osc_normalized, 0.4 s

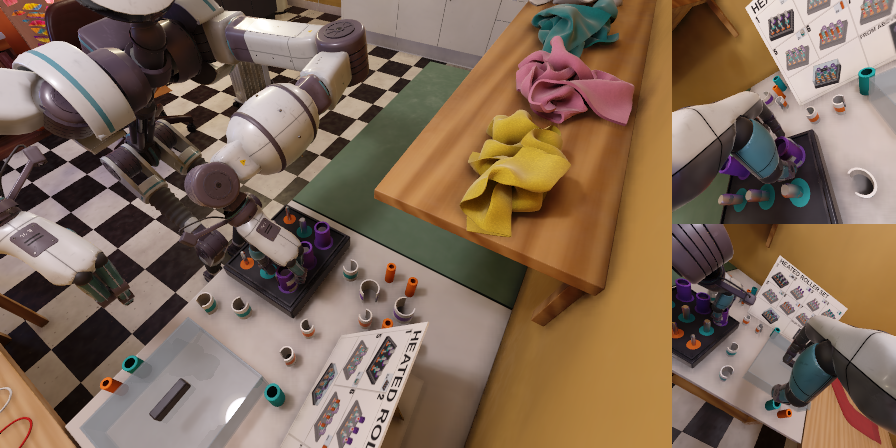R 490 -456 243, 1 -1 -100, 100 0 1, 29, tips 21 24 153, 22 91 155, 9 55 92. L 661 -233 95, -1 2 -100, -99 -17 0, 30, tips 21 -23 153, 22 -93 155, 9 -55 80. Base. Camera 960 -480 722, -33 53 -78, 87 50 -3

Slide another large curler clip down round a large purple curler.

[0.000, 0.000, 0.000, 0.000, 0.000, 0.000, 0.52, 0.000, 0.000, 0.000, 0.000, 0.000, 0.000, 0.000, 0.000, 0.000, 0.219, 0.102, 0.264, -0.011, -0.009, 0.027, 0.41, 0.000, -0.008, 0.000, 0.002, 0.007, 0.000, -0.006, -0.003, 0.058, 0.000, 0.000, 0.000]
